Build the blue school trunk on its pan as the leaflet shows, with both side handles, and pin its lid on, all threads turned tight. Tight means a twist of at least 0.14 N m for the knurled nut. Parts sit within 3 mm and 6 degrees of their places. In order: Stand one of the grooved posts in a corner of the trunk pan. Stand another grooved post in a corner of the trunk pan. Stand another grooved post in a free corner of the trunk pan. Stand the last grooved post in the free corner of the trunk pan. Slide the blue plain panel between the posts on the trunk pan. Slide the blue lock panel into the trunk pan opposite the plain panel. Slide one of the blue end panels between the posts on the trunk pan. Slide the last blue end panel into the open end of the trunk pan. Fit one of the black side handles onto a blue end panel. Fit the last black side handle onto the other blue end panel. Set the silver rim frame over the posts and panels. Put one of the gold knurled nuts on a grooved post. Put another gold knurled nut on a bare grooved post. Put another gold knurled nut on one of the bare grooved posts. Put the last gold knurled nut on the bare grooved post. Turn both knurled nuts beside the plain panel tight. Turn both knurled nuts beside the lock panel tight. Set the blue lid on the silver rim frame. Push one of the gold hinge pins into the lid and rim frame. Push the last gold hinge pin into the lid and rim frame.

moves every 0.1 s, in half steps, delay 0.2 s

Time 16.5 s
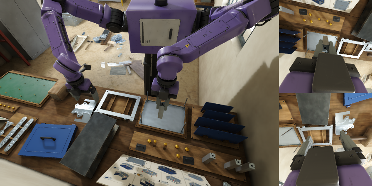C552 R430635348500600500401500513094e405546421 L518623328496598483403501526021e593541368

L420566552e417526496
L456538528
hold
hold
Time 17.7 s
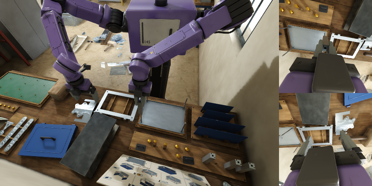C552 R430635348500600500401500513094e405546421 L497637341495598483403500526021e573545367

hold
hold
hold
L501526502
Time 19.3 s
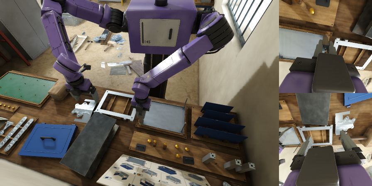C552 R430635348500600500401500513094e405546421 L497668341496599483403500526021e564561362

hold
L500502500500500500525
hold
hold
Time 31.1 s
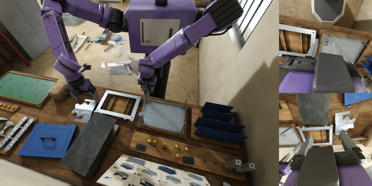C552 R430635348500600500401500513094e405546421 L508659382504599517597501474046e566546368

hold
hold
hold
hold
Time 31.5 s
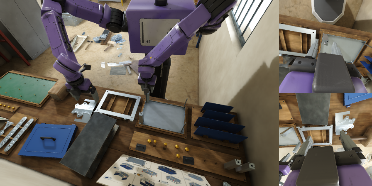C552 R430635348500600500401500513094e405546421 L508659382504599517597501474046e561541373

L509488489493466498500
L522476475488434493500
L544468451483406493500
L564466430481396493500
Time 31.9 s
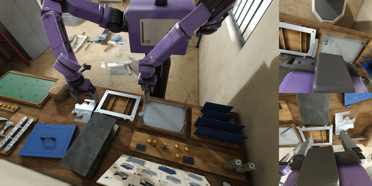C552 R430635348500600500401500513094e405546421 L508658381503599515598500482046e561541373

L586470407480394496500e528438550
L604474389480396498500e535450539
L613480378483400499500e541462525
L618484372484406503500e547476511
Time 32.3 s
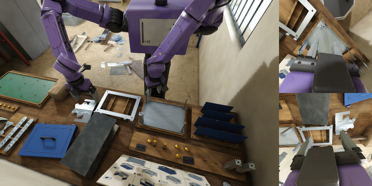C552 R430635348500600500401500513094e405546421 L518653370500600506593497537046e564531381

L622488371487412504500
L624492372487416504500
L623494370487420506500
L624498372487422506500
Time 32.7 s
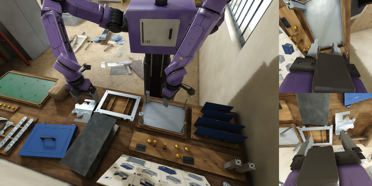C552 R430635348500600500401500513094e405546421 L537650350498600497562503579046e571526384

L623500370488424508500
L624502372488424510500
L623504370489424512500
L623506370490422514500
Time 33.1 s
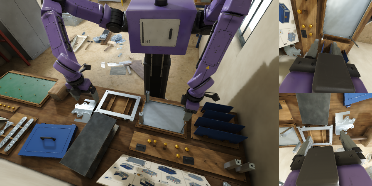C552 R430635348500600500401500513094e405546421 L556650330496599490522511597046e580527380

L623510370490420516500
L624514372489416518500
L624518372490410522500
L621520375489406524500
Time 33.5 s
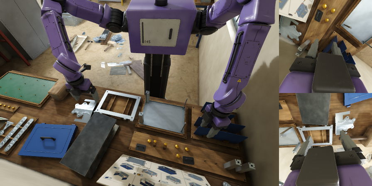C552 R430635348500600500401500513094e405546421 L576651310494598483478516596046e590533374

L611524384490402528500
L598530397488398531500
L574534419490396535500
L553536442490402536500
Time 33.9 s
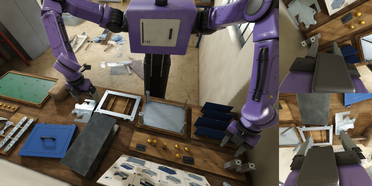C552 R430635348500600500401500513094e405546421 L592653292492597475437515576046e599543368

L529526466492430528500
L514516483495460516500
hold
hold
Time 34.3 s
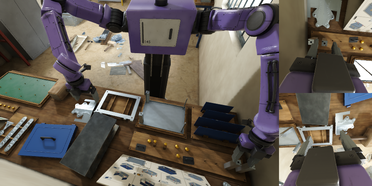C552 R430635348500600500401500513094e405546421 L603659281490593465404501529046e602552364

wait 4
L498500501
hold
hold
L500520500
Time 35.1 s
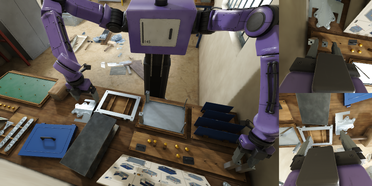C552 R430635348500600500401500513094e405546421 L603659281490593464403500526046e602553363

L500540500500502500500
L500556500
L500558500
L500546500
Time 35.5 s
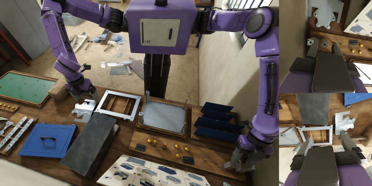C552 R430635348500600500401500513094e405546421 L603662281490593464403500526046e603555363

L500530500500500500460
L500514500500500500460
L500506500500500500465
hold
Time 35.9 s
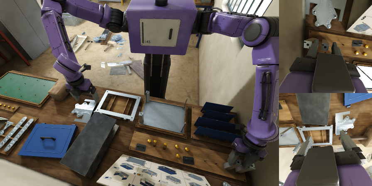C552 R430635348500600500401500513094e405546421 L603669281490593464404500527046e603560361

L501498502500500500500
L501476502
L500450500
L500424500
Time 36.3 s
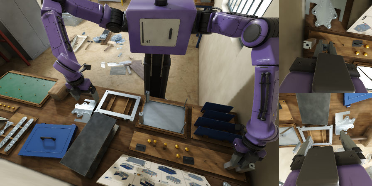C552 R430635348500600500401500513094e405546421 L603670281490593464404500527021e603561361

L499414502501506498500
L495424512505530488500
L492438521509558476500
L486450538513582467500e487458519
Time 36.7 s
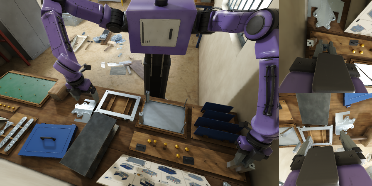C552 R430635348500600500401500513094e405546421 L603662281490593464404500527021e603554363

L479454555515594466500e486452523
L470454574515598468500e488444531
L461452591518600469500e493436540
L456452608519602473500e496432547
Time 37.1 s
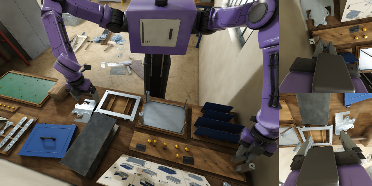C552 R430635348500600500401500513094e405546421 L602652284492595471417509555021e601546366

L448454618520602477500e499432552
L446456630521604481500
L442458637522604483500
L439460642523604487500
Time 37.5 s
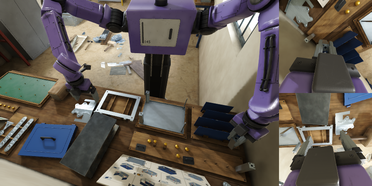C552 R430635348500600500401500513094e405546421 L594644301496599485466512593021e601536373

L438464645524604490500
L436468645525604494500
L438472645527604498500
L440476640528604502500
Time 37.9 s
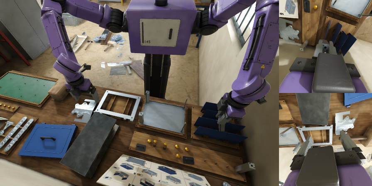C552 R430635348500600500401500513094e405546421 L585638322500600498522502597021e602526383

L443480635529604506500
L448486625530604508500
L451492613531602512500
L459500598532602515500
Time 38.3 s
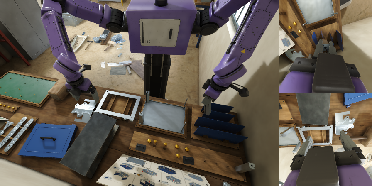C552 R430635348500600500401500513094e405546421 L575634345503599512571489569021e606522391

L465508584533600519500
L474516565534600523500
L483522547532592524500
L490518528523568520500
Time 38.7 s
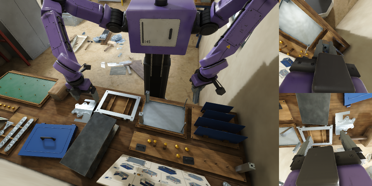C552 R430635348500600500401500513094e405546421 L569633360507597524596487526021e611525390

hold
hold
hold
hold
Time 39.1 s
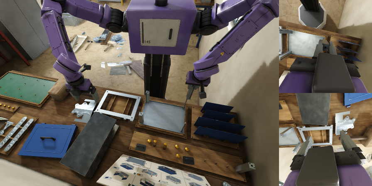C552 R430635348500600500401500513094e405546421 L566636367509593536597499476021e615532383

hold
L502504499
L502508501
L503516503
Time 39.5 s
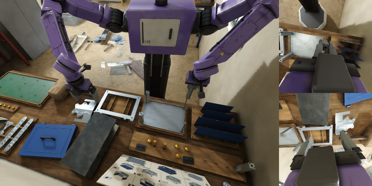C552 R430635348500600500401500513094e405546421 L565636367509593536597500474021e615532383

L501520502
L501518502
hold
L500504500
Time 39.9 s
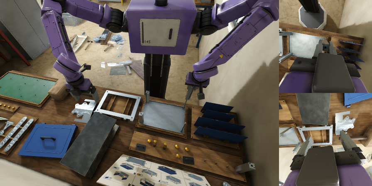C552 R430635348500600500401500513094e405546421 L566638368509593536597500475021e615533382

hold
hold
L500526500
L500552500
L500574500
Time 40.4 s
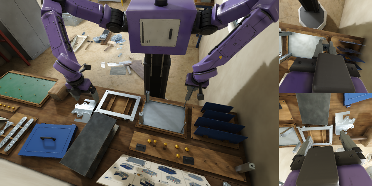C552 R430635348500600500401500513094e405546421 L566639367509593536597500475021e615534381

L500582500500500500500
L500584500
L500584500
L500584500
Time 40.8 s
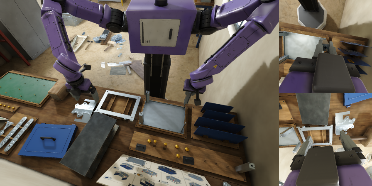C552 R430635348500600500401500513094e405546421 L566649367510593536597500475021e612538376

L501582502
L500566500
L500546500
hold
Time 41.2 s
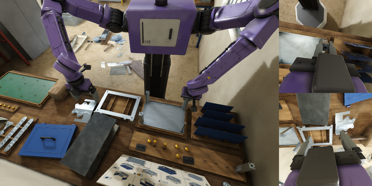C552 R430635348500600500401500513094e405546421 L566664368510593537597500475021e608546369

hold
L501502502
hold
hold
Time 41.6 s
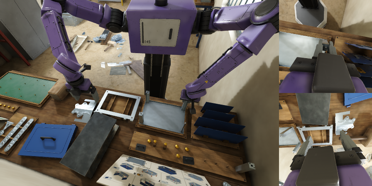C552 R430635348500600500401500513094e405546421 L566668367509593536597500475021e606549366

L500502500500500500525
hold
hold
hold
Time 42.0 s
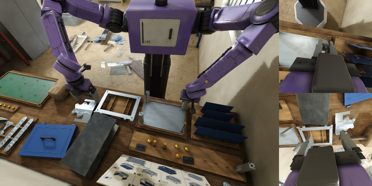C552 R430635348500600500401500513094e405546421 L566668367509593536597500475039e606549366

L500492500
L500458500
L502424499499496498500
L503420497494470487500
L506438492488440474500
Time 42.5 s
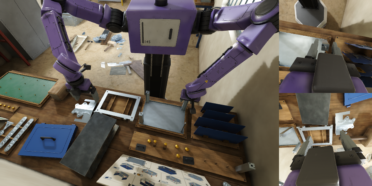C552 R430635348500600500401500513094e405546421 L566667367509593536597500475046e607548367

L511460482483418464500
L517472472479406460500
L523476459478402461500
L527478450476402461500
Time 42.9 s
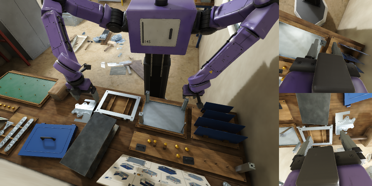C552 R430635349500600500401500513094e405546421 L567656366511594533599489499046e605538373

L534480441474402464500
L538484434474402464500
L542486426473400466500
L544488420471400467500
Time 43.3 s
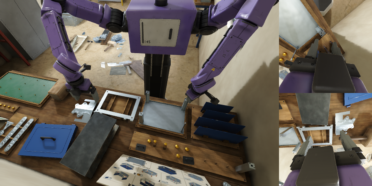C552 R430635348500600500401500513094e405546421 L570653360514595529585474546046e596531377

L547488415470400470500
L552490409470400471500
L555492406468400472500
L556494401469400474500
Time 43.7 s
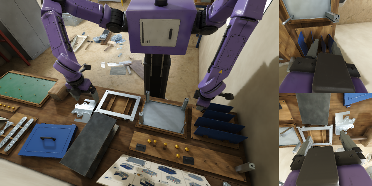C552 R430635348500600500401500513094e405546421 L578651347518596523535472590046e587529378

L557496399467400475500
L559498398466400477500
L559500398464402478500
L559502398464402479500
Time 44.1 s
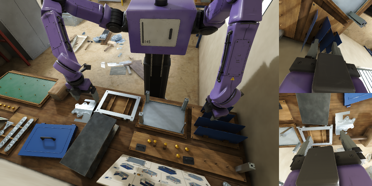C552 R430635348500600500401500513094e405546421 L586650332521596518478487597046e580532375

L559502398463400480500
L559504398461400483500
L556508401460400485500
L554510404460400487500
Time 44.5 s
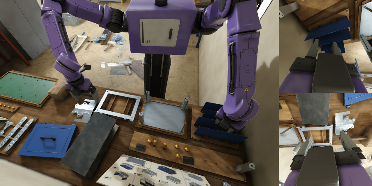C552 R430635348500600500401500513094e405546421 L595650318524596512435507576046e575539370

L554512408459400488500
L551512413459400489500
L548514418457402490500
L544516424458402492500
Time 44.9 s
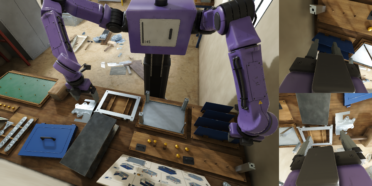C552 R430635348500600500401500513094e405546421 L605651300528596506405526519046e574550364

L540520431456402493500
L536520439455400495500
L532522448453402498500
L526524456453402498500
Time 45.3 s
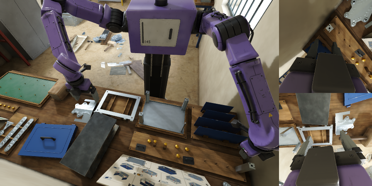C552 R430635348500600500401500513094e405546421 L612653288531595500412529461046e576561359

L520526469452402500500
L514526477454408501500
L509518487465432502500
hold
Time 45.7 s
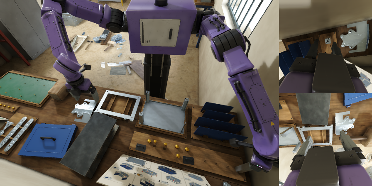C552 R430635348500600500401500513094e405546421 L616657280535594494447514416046e577571357

hold
hold
hold
hold
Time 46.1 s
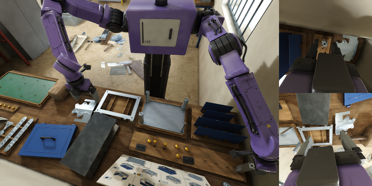C552 R430635348500600500401500513094e405546421 L617659278536593491474500403046e576573357

L500522500
L501542502
L502558501
L502558501
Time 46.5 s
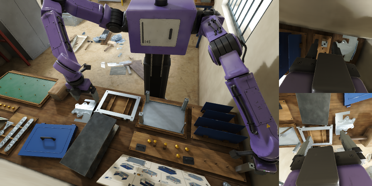C552 R430635348500600500401500513094e405546421 L617659278536593490474500403046e576573357

L502546499
L501532502500500500460
L500516500500500500460
L500506500500500500471
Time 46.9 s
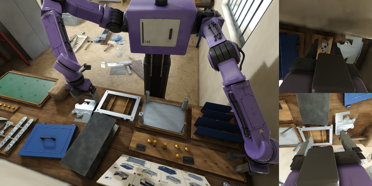C552 R430635348500600500401500513094e405546421 L618669278536593491474500403044e577580356

hold
L500500500
L500478500
L500450500
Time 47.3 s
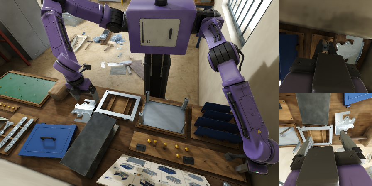C552 R430635349500600500401500513094e405546421 L618670279536593491474500403021e578582356

L500424500
L499414502502504499500
L495428506514530498500e489452505
L492446507529558498500
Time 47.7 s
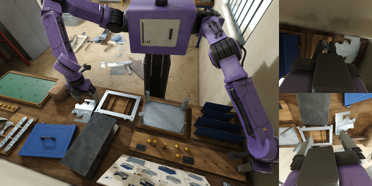C552 R430635348500600500401500513094e405546421 L618664278536593491474500403022e577577356

L489462512541582498500
L482466516546592499500
L473468523546598501500
L467466529545598503500
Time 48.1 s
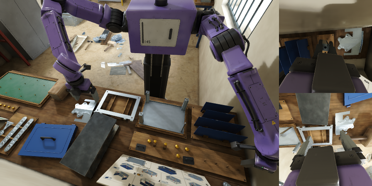C552 R430635348500600500401500513094e405546421 L616654280535594494446514417022e576570357

L460466533544600506500
L455466539544600506500
L448468543544600506500
L445468546542600508500
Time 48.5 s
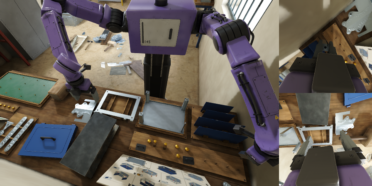C552 R430635348500600500401500513094e405546421 L611648284531595499412528462022e577563359

L439468548543600510500
L436468551541600511500
L433468554540600513500e491448526
L432470556540600515500
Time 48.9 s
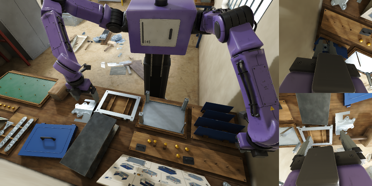C552 R430635348500600500401500513094e405546421 L602644291528596505406526521022e575554362

L430470557538600516500
L430472557539600517500
L430474557537600518500
L430478559536602521500
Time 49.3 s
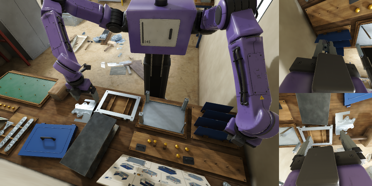C552 R430635348500600500401500513094e405546421 L591639300525596511431510571022e574545366

L428480560534602523500
L430480559535602525500
L432482556533600525500
L433484554533600525500
